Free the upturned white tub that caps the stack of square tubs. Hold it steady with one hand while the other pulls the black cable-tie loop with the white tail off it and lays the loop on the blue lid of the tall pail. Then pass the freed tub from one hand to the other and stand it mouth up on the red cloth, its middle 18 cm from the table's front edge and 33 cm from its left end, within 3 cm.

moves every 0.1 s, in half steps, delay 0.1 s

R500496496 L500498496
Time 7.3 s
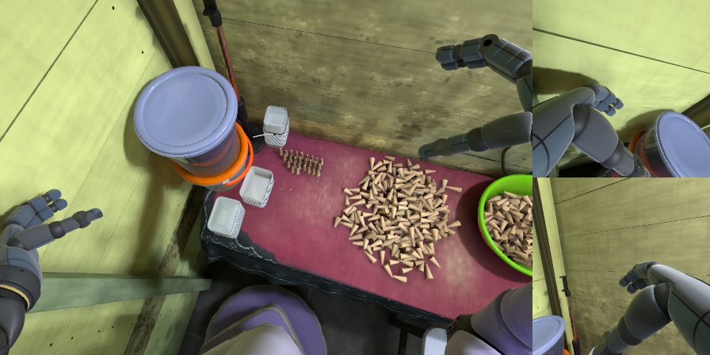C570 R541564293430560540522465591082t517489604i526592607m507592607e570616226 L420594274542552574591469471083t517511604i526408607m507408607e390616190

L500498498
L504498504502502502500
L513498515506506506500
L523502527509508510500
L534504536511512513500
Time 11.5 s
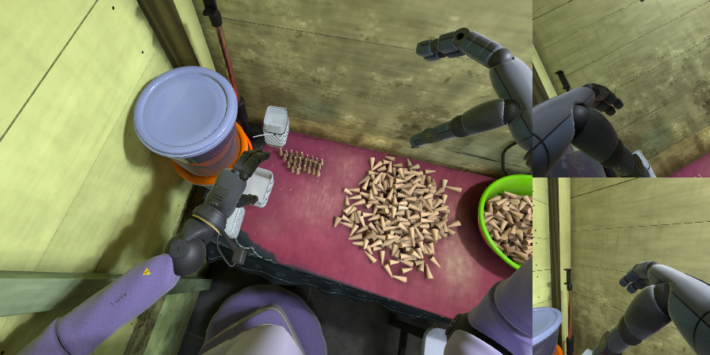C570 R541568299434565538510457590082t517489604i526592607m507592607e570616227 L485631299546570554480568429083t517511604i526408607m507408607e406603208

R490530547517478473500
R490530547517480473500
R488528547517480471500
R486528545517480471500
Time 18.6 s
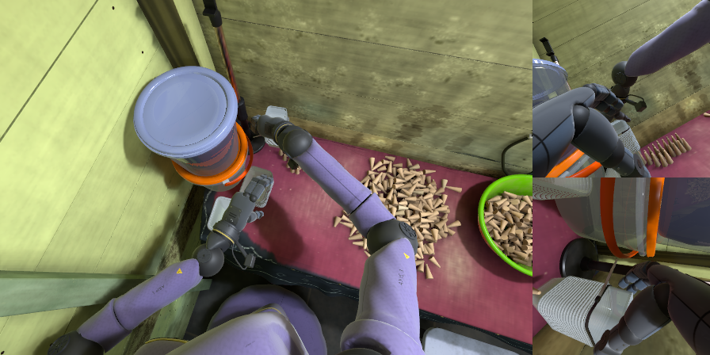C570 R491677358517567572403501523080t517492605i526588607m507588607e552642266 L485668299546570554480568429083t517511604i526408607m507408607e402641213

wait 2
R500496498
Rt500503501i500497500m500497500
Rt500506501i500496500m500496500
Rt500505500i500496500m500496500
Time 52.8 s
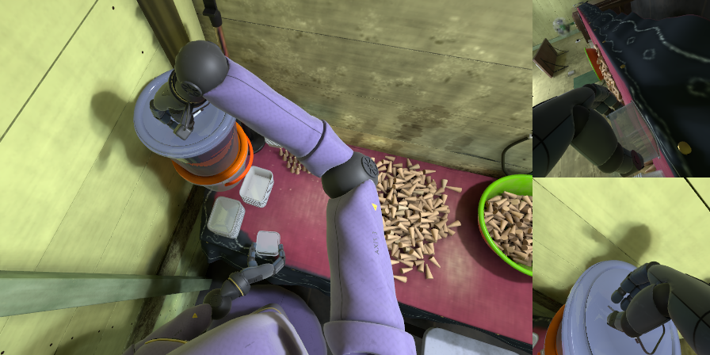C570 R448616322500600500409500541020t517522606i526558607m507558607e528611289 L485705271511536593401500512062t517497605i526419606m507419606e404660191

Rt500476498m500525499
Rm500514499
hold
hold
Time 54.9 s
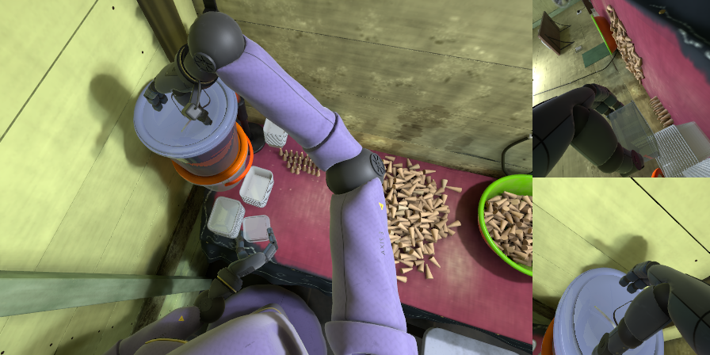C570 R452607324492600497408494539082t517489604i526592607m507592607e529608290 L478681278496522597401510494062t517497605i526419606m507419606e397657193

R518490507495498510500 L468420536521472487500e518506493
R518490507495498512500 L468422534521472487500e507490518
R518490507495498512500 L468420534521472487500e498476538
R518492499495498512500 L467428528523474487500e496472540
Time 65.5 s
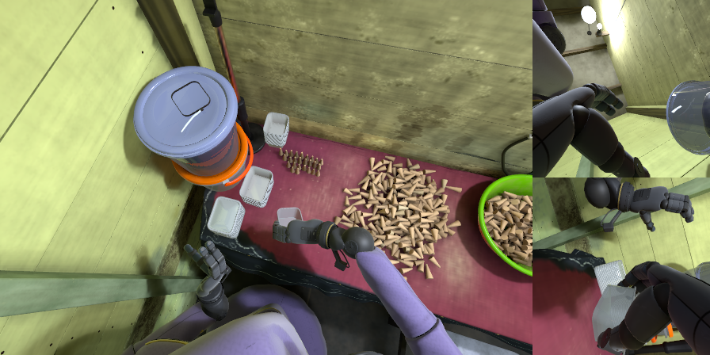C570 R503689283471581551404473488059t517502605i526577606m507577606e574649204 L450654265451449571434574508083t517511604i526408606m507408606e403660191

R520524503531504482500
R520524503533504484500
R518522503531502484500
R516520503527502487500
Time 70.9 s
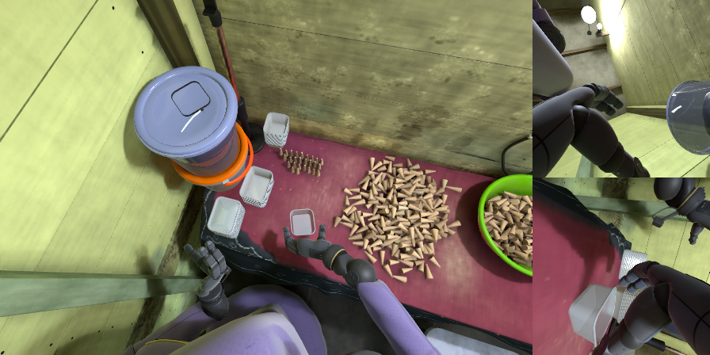C570 R512696281488558581401500486082t517488604i526592607m507592607e574646191 L450654265451449571434574508083t517511604i526408606m507408606e403660191

R504444470
R505450474
R503460480502500500500
R501474486
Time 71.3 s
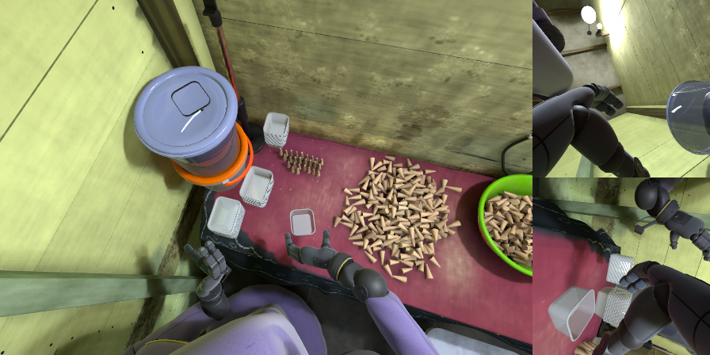C570 R513685275488558581401500485082t517488604i526592607m507592607e576640184 L450654265451449571434574508083t517511604i526408606m507408606e403660191

R500486492
R500492496
hold
hold
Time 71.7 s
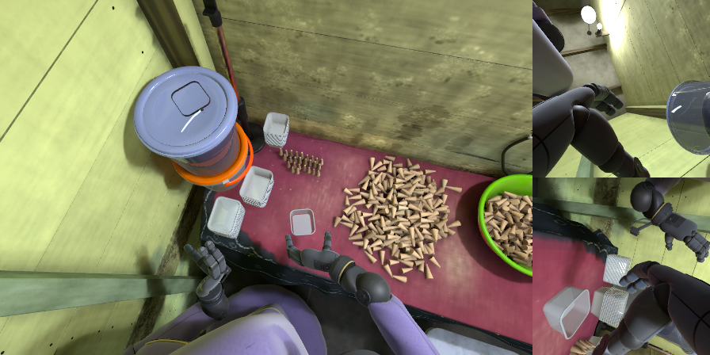C570 R514682274488557581401500485082t517488604i526592607m507592607e577638182 L450654265451449571434574508083t517511604i526408606m507408606e403660191

hold
hold
hold
hold
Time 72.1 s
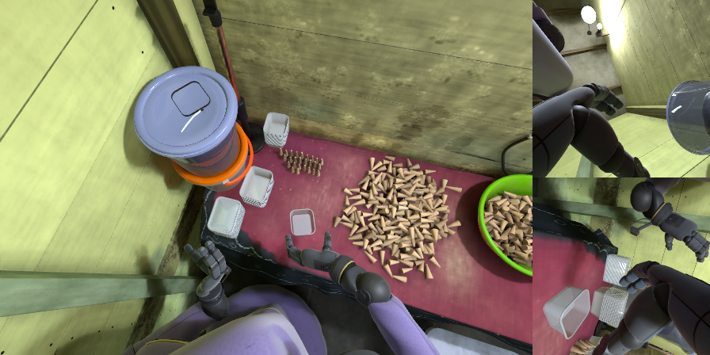C570 R514682274488557581401500485082t517488604i526592607m507592607e577638182 L450654265451449571434574508083t517511604i526408606m507408606e403660191

hold
hold
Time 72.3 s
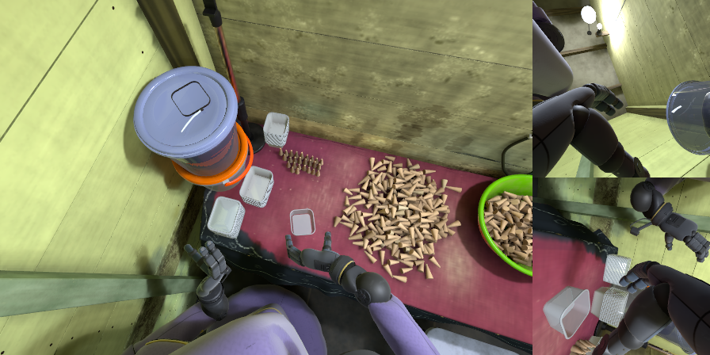C570 R514682274488557581401500485082t517488604i526592607m507592607e577638182 L450654265451449571434574508083t517511604i526408606m507408606e403660191

hold
hold
hold
hold
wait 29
done
